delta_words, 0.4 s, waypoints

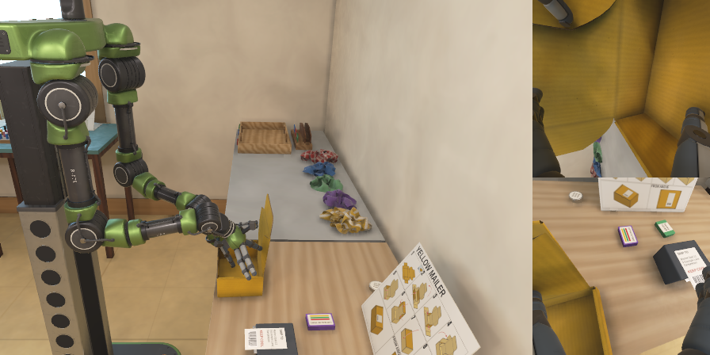R -4 758 1077, 65 72 -23, -13 -20 -97, 126, tips 0 -107 123, 12 102 129, -12 100 130. L -54 823 1279, 89 45 4, -45 89 -2, 126, tips 0 95 134, 12 -100 130, -12 -103 128. Base. Camera 1739, 1 39 92, 100 -3 0

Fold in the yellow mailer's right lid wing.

R right 3 tipaway 0t500500500i500500500m500502498 L left 1 down 6 away 1 tipright 1t500513483i500498499m500500499 B500500500
